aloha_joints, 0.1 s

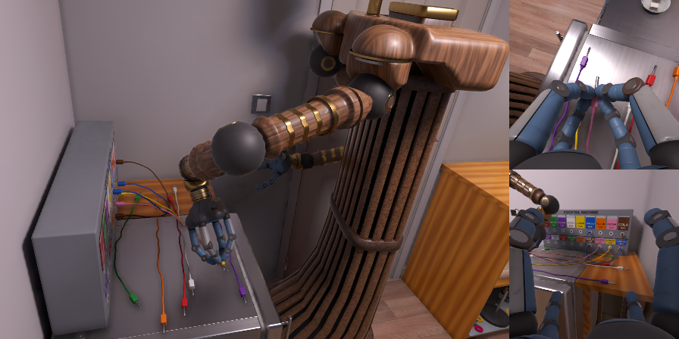R joints 5 -59 10 125 134 -52 3, 318 -180 155, 88 45 17, 44 -59 -68, 195, tips 0 -110 179, 109 0 179, 0 109 179, -109 0 179. L joints 41 86 -125 112 83 -97 -28, 455 325 76, -34 54 -77, 31 84 45, 12, tips 0 16 175, 12 1 174, 4 -16 176, -20 3 176. Torso joints 445. Base. Camera 485 1170 810, -11 -88 -45, -99 7 10
[0.716, 1.495, -2.184, 1.962, 1.451, -1.697, -0.484, 0.06, 0.000, 0.016, 0.175, 0.012, 0.001, 0.174, 0.004, -0.016, 0.176, -0.020, 0.003, 0.176, 0.084, -1.031, 0.169, 2.184, 2.344, -0.905, 0.054, 1.00, 0.000, -0.110, 0.179, 0.109, 0.000, 0.179, 0.000, 0.109, 0.179, -0.109, 0.000, 0.179, 0.445, 0.000, 0.000, 0.000]

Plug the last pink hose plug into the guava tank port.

[0.707, 1.500, -2.185, 1.963, 1.454, -1.695, -0.489, 0.00, 0.000, 0.016, 0.174, 0.011, 0.000, 0.173, 0.000, -0.011, 0.173, -0.013, 0.000, 0.173, 0.084, -1.031, 0.169, 2.184, 2.344, -0.905, 0.054, 1.00, 0.000, -0.110, 0.179, 0.109, 0.000, 0.179, 0.000, 0.109, 0.179, -0.109, 0.000, 0.179, 0.445, 0.000, 0.000, 0.000]
